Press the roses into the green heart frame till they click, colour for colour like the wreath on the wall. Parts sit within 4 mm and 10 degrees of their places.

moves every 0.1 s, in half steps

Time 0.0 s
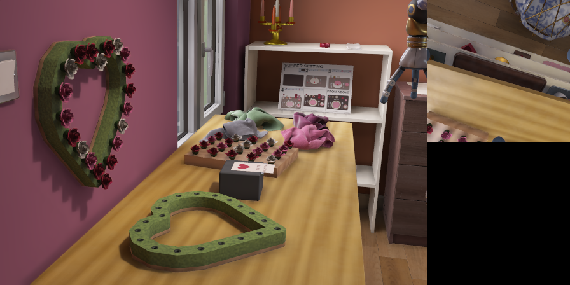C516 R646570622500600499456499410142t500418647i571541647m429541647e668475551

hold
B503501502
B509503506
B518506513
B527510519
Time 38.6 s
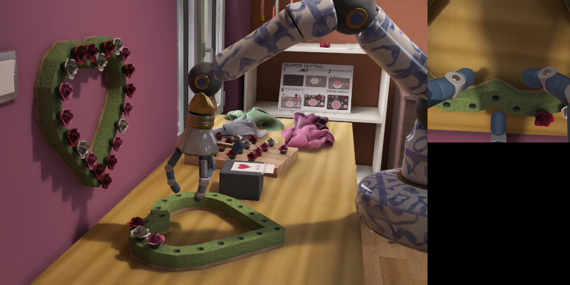C516 R491605532491600502434495425055t500465646i530518646m469518646e567505518

R551500599501516498500
R554498601500516500500
R554500601500518500500
R554500601502518499500e512482534
R552500601501516498500e508486533
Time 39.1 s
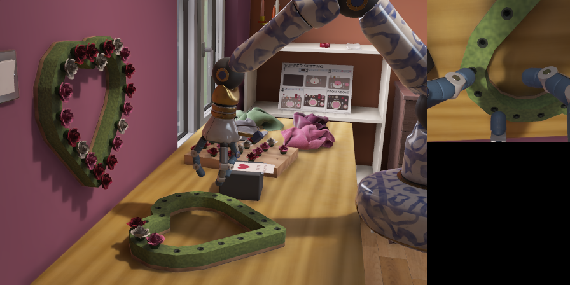C516 R505605558491600503423495436055t500465646i530518646m469518646e572497529

R551500599499516498500e507488537
R553500599500518500500
R554500601502518499500
R554500601502518499500
R554502601501516498500
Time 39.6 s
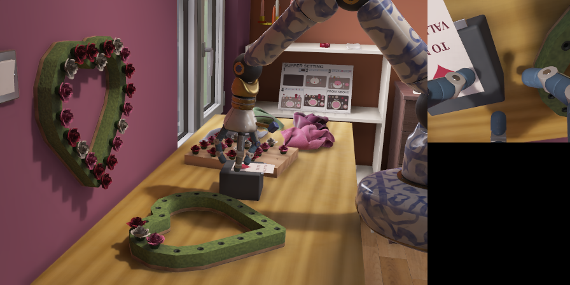C516 R518605584492600504414495448055t500465646i530518646m469518646e574494540

R554500601499516498500
R554500601500518500500e501504546
R554500601500518500500e499508544
R555500598502516499500
R554500601502516499500
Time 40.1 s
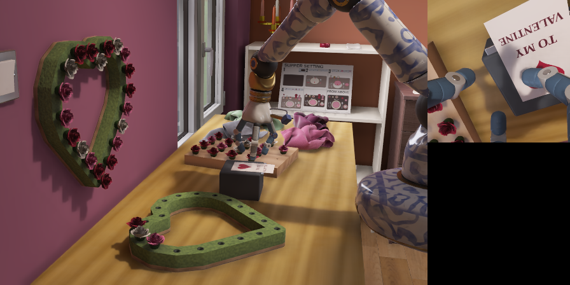C516 R532605610493600505408495462055t500465646i530518646m469518646e575496553

R554500601502518499500
R553502599500518500500
R553500599500518500500
R553500599500516500500e500526554
R553500599502516499500
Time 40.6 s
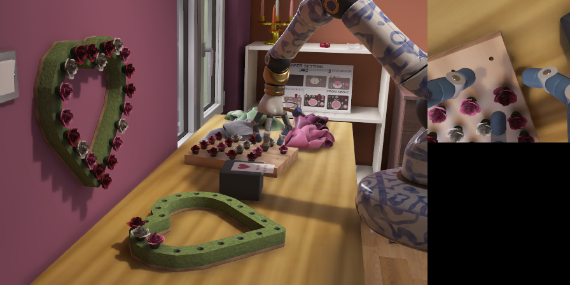C516 R546605636494600506403495477055t500465646i530518646m469518646e576501568

R554502601502518499500
R553502597502518499500
R548506588500516500500
R539512574500512500500
R529522552502508501500
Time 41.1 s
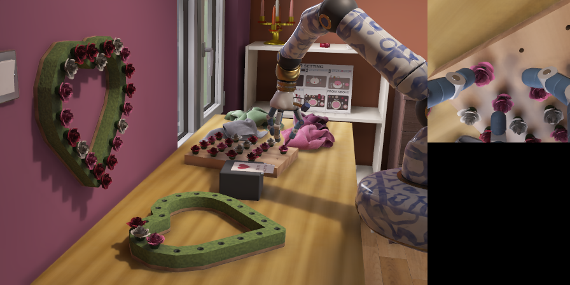C516 R559607660495600506401496491055t500465646i530518646m469518646e578510585

R516526531502504501500
R506516513
hold
hold
hold
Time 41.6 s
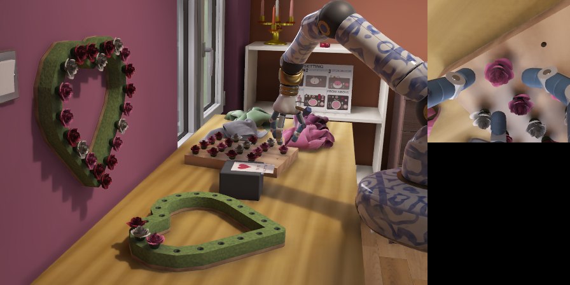C516 R561610664495600507400495493055t500465646i530518646m469518646e579513588

hold
R499518498t500502500i498499500m502499500
R499534498t500508500i493496500m507496500e489518504
R500536500t500512500i490494500m510494500
R500528500t500506500i496498500m505498500
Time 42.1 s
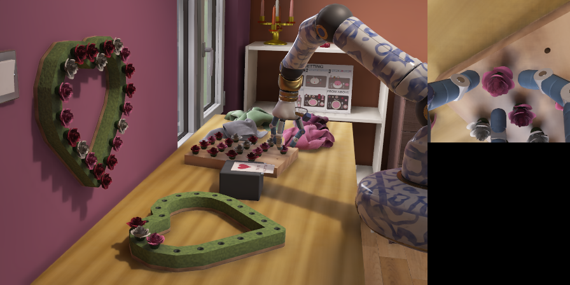C516 R561616664495600507400495493042t500471647i525515647m474515647e577516589

R500516500t500504499i495497498m506497498
R500508500t500505498i493496497m508496497
Ri493496498
R500500500500502500500i495497499m504498499
hold
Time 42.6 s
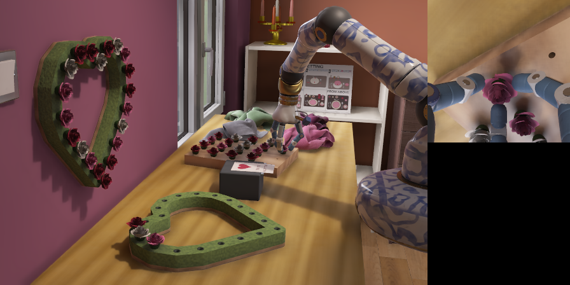C516 R561618664495600507400495493032t500476646i521512646m480512645e577517590

R500494500
R500474500
R499452498
R499428496500498500500m504498499
R495418489
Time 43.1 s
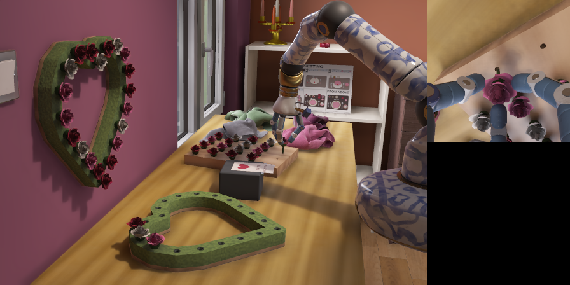C516 R561609664495600507400495493031t500476646i520512646m480512645e578512587

R482424462500492500500i495497498m504497499
R469440432500484500500
R458464410499478498500e497450430
R455488401499476498500e493460431
R451500396499474498500e498464434
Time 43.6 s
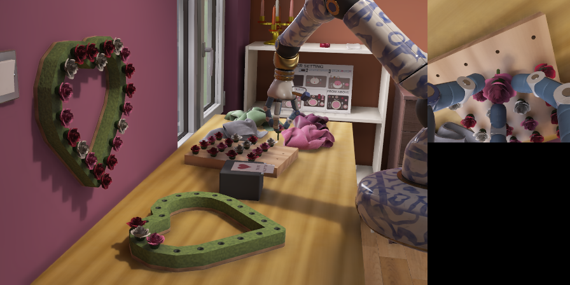C516 R553596646494600507402496479031t500476646i520512646m480511646e579499572

R451500396498476501500e504468438
R454500397498476501500e505472442
R454500397498476501500
R451500396499474498500
R451498396499474498500
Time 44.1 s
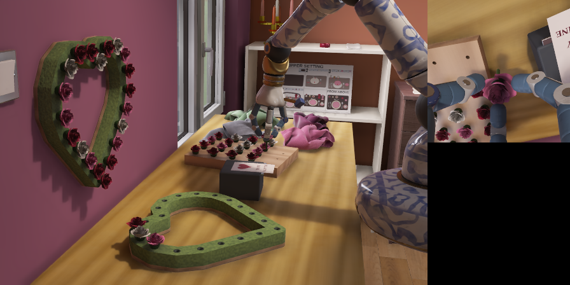C516 R542596622493600506409495460031t500476646i520512646m480511646e581492556

R452500398498476501500
R453500395498476501500
R451500396498476501500e502490453
R452500398498476501500
R451500396500476500500
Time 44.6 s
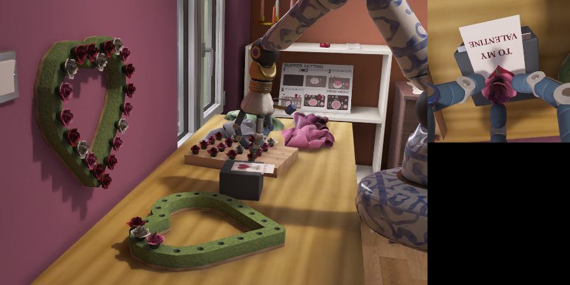C516 R528597592492600504421496439031t500476646i520512646m480511646e583488544

R453500395500476500500
R453500395498474501500
R452498398498474501500
R451498396498476501500
R451500396500476500500i496496498m505498498e488512460
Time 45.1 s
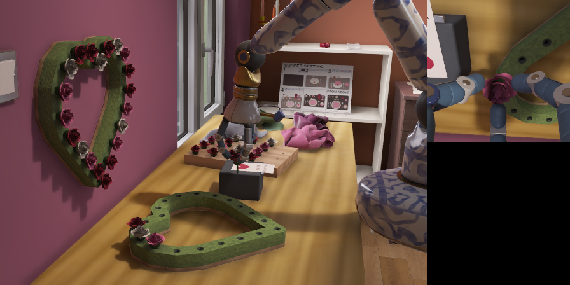C516 R516596565491600502437496423031t500476646i520512646m480511646e582488535

R453502395500476500500e485514459
R453500395498474501500e484516463
R452500398498474501500
R452500400500476500500
R453500395500476500500
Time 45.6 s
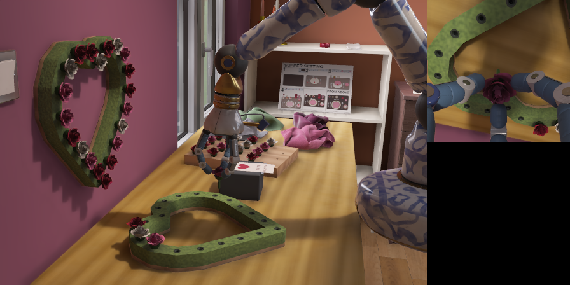C516 R503597537492600500456496410031t500476646i520511645m480511645e577493525

R454500397498476501500
R454498397498476501500
R454500397498476501500
R454500397498476501500
R454502397499476502500e469546459
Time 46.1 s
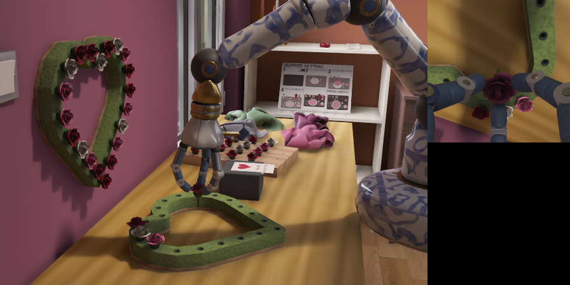C516 R491596510492600498476496403031t500476646i520511645m480511645e570502516

R454510399501476502500
R459522406500478500500
R470540436498484501500
R484554469
R495548491499498502500
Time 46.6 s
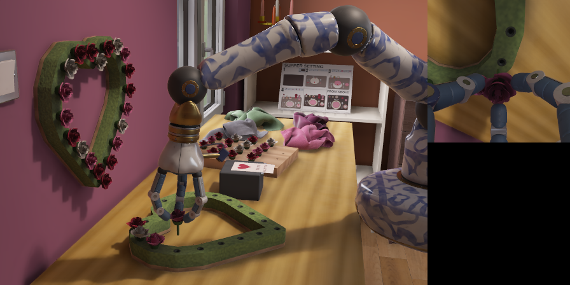C516 R482604491493600497492496400031t500476646i520511645m480511645e562516508

R499534498i495498498m504497498
R500516500
R501504502
hold
hold
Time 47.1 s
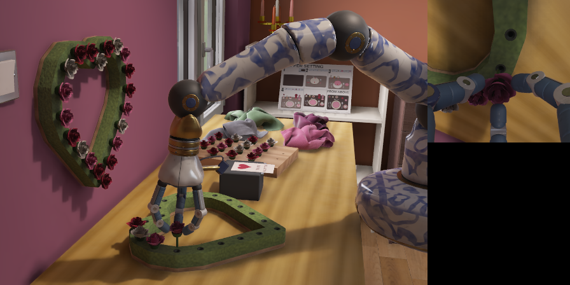C516 R482609490492600497492496400031t500476646i520511645m480511645e561517508

R499502498t500501500i498499499m502499499
R499508496
R499520498
R500526500
R500520500t500502499
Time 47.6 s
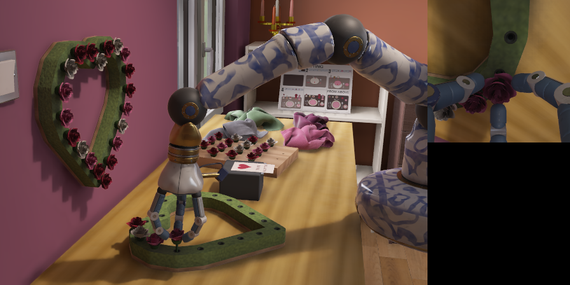C516 R482613490492600497492496400032t500475646i520512645m480511645e560519508

hold
hold
Ri498498499
R500500500t500502500i498498500m501499500
R500510500t500501500i499499500
R498520501t500499500i500501500m499500500
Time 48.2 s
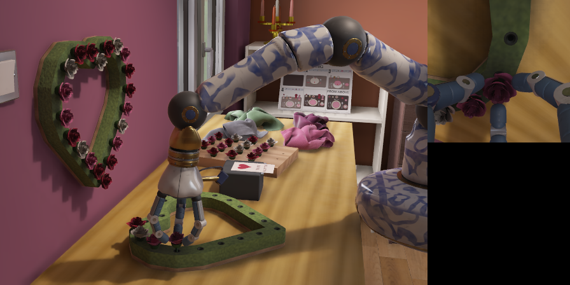C516 R482615490492600497492496400032t500475646i521512646m479511646e560520508

Ri501501500m499501500
R500500500t500498500i502501500m498501500
R501484502t500497500m498501500
R501476502t500498500
R501482502
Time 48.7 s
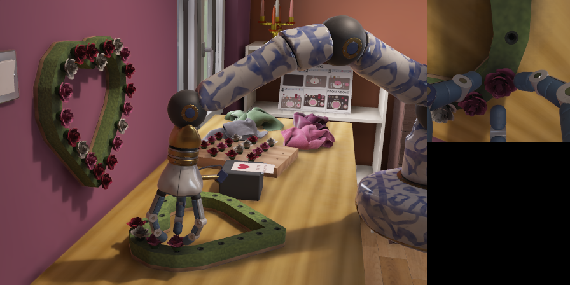C516 R482613490492600496492496400038t500472646i523513646m477512646e560520508

Ri501501500m499501500
Rt500499500i502501500m498502500
Ri502502500m498502500
R500498500t500502500i498499500m501500501
R500494500t500508500i493496500m506496501
R500488500t500511501i491495501m509495501
R500488500t500511500i491495500m510494500
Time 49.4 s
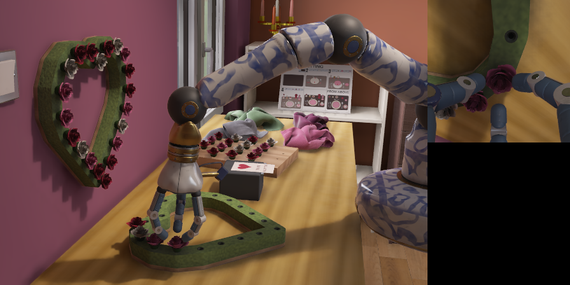C516 R482612490492600497492496400029t500478647i519511646m480511647e561519508

R500496500t500503499i496498499m505497498
R500508500t500511495i486492493m514492493
R500518500t500501500i499499500m501500500
R500526500t500506498i493496497m507496497
R499530502t500501500i499499500m501500500
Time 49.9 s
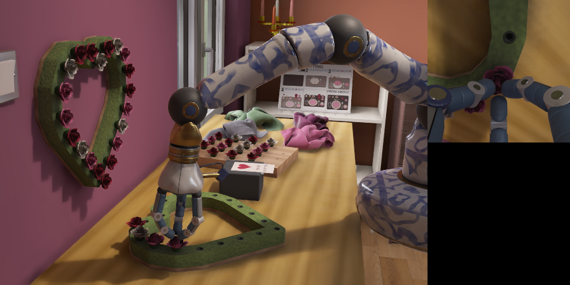C516 R482612490492600496492496400008t500487644i510506643m490506644e560519508

R496532501t500501500
hold
hold
R496506501m501499500
R499482504t500495502i504501502m496502501e508488498
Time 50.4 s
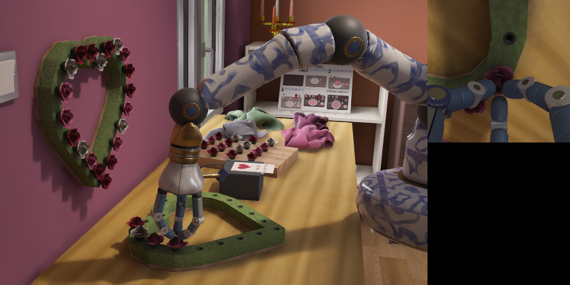C516 R482612490492600497492496400008t500488644i511507643m490506644e560520508

R504462520500504500500t500485502i513507503m486507502
R514450540498510501500t500478502i519511503m480511503
R524466570500518500500t500482501i517510502m483510502
R531486593500524500500
R537498606500528500500
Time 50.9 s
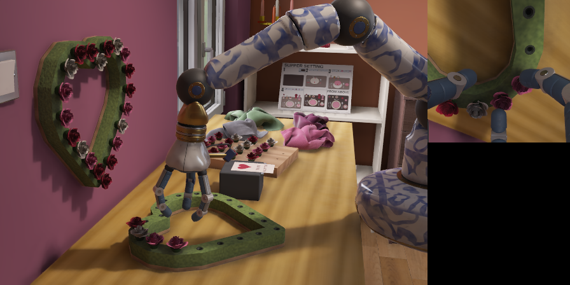C516 R486605503491600497481496402052t500465647i529517647m471517647e565509513

R536500610500530500500m498501500
R536500610501530498500e518470530
R535500608501530498500e515474529
R535500608500530500500e514476533
R536500610500528500500
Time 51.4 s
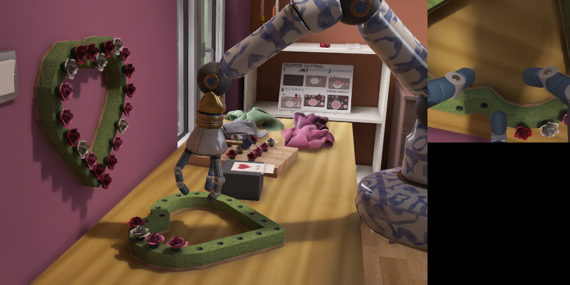C516 R495605529491600499457495410056t500464647i531518647m469518647e570500522

R538500610502528499500
R538500610502530499500
R537500608499530498500
R535500608499530498500
R536500610502530499500e500498534
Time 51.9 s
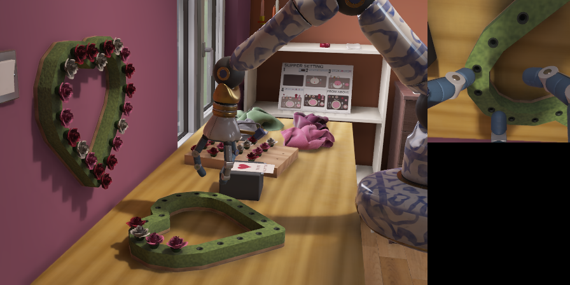C516 R505605560491600501433495426056t500464647i531518647m469518647e572497533

R535500608502528499500e497500532
R538500610502528499500e497502539
R539502612500530500500e496504543
R538502610500530500500
R537500608502530499500
